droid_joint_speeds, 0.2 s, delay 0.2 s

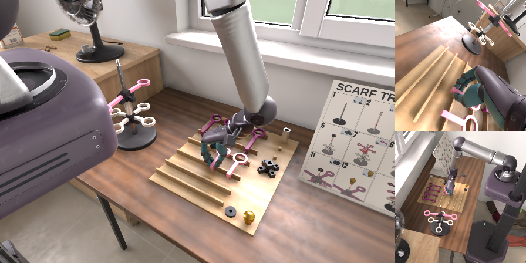R joints -2 85 -17 83 -110 -57 13, 444 16 46, -3 -2 -100, -21 98 -1, 7, tips 15 34 124, 24 56 125, 7 57 125, -10 40 58, -21 41 53. Torso joints 892. Base. Camera 51 -325 563, 55 57 -61, 70 -71 -3

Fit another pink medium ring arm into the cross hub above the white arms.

[-0.53, -0.46, -0.16, 0.39, -0.54, -0.12, -0.18, 1.00, 0.000, 0.000, 0.000, 0.000, 0.000, 0.000, 0.000, 0.000, 0.000, -0.005, 0.004, -0.004, -0.001, 0.004, -0.005, 0.000, 0.000, 0.000, 0.00]
